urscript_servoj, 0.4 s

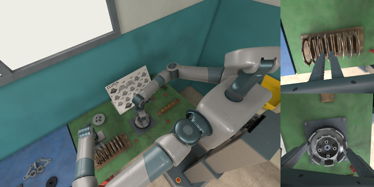R joints 74 -16 -98 82 75 -85 26, 427 246 95, 0 -2 -100, -97 26 0, 122. L joints 96 95 -111 112 -96 76 17, 390 605 157, 0 0 -100, -1 -100 0, 16. Torso joints 817. Base. Camera -1 473 1065, 53 -30 -80, -57 -82 -8
servoj([1.2852, -0.2846, -1.7111, 1.4384, 1.3081, -1.4914, 0.4468]) # right
rq_move(12) # right
servoj([1.6761, 1.6575, -1.9328, 1.9517, -1.6832, 1.3323, 0.3017]) # left
rq_move(224) # left
set_torso([0.817])
set_base([0.000, 0.000, 0.0000])

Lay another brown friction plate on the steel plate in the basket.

servoj([1.6251, 1.6352, -1.9697, 1.9334, -1.7076, 1.2476, 0.3144]) # left
